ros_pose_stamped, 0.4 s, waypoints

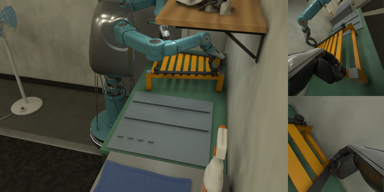R 603 -399 152, 0 0 -100, 100 -2 0, 20, tips 14 30 124, 24 66 125, 6 64 124. L 364 -39 153, 0 1 -100, -28 96 1, 21, tips 16 -27 124, 24 -64 125, 6 -63 125. Base. Camera 70 -1638 852, 8 82 -57, 99 -10 -1
right_pose: {position: {x: 0.6033, y: -0.3986, z: 0.1515}, orientation: {x: -0.715, y: -0.699, z: 0.001, w: 0.000}}
right_gripper: {position: 0.0200}
right_thumb: {thumb_x: 0.0140, thumb_y: 0.0300, thumb_z: 0.1236}
right_index: {index_x: 0.0240, index_y: 0.0656, index_z: 0.1249}
right_middle: {middle_x: 0.0061, middle_y: 0.0642, middle_z: 0.1244}
left_pose: {position: {x: 0.3639, y: -0.0389, z: 0.1526}, orientation: {x: -0.143, y: 0.990, z: 0.004, w: 0.003}}
left_gripper: {position: 0.0214}
left_thumb: {thumb_x: 0.0158, thumb_y: -0.0270, thumb_z: 0.1237}
left_index: {index_x: 0.0240, index_y: -0.0642, index_z: 0.1253}
left_middle: {middle_x: 0.0064, middle_y: -0.0626, middle_z: 0.1251}
base: {forward: 0.0000, left: 0.0000, turn_left: 0.000}

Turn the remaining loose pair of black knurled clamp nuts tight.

right_pose: {position: {x: 0.6049, y: -0.3979, z: 0.1536}, orientation: {x: -0.911, y: -0.412, z: 0.001, w: 0.001}}
right_gripper: {position: 0.0050}
right_thumb: {thumb_x: 0.0183, thumb_y: 0.0560, thumb_z: 0.1136}
right_index: {index_x: 0.0221, index_y: 0.0507, index_z: 0.1209}
right_middle: {middle_x: 0.0054, middle_y: 0.0514, middle_z: 0.1194}
left_pose: {position: {x: 0.3642, y: -0.0384, z: 0.1535}, orientation: {x: 0.202, y: 0.979, z: 0.002, w: 0.001}}
left_gripper: {position: 0.0054}
left_thumb: {thumb_x: 0.0176, thumb_y: -0.0525, thumb_z: 0.1151}
left_index: {index_x: 0.0220, index_y: -0.0490, index_z: 0.1202}
left_middle: {middle_x: 0.0054, middle_y: -0.0461, middle_z: 0.1181}
